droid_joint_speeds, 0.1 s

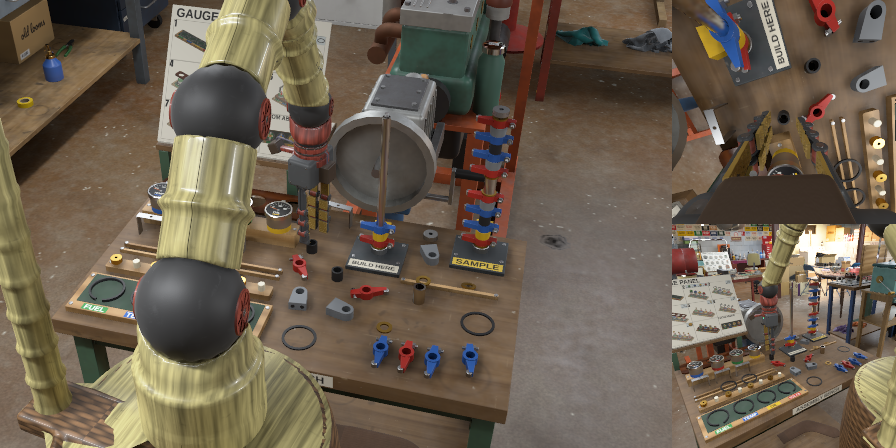R joints -12 41 18 86 0 35 109, 656 132 839, 1 0 -100, -99 11 -1, 41. Torso joints 251. Camera -550 -412 1806, 75 31 -59, 39 -92 2

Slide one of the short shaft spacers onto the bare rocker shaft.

[-0.01, 0.07, 0.04, -0.02, 0.00, -0.09, 0.01, 0.75, 0.000]
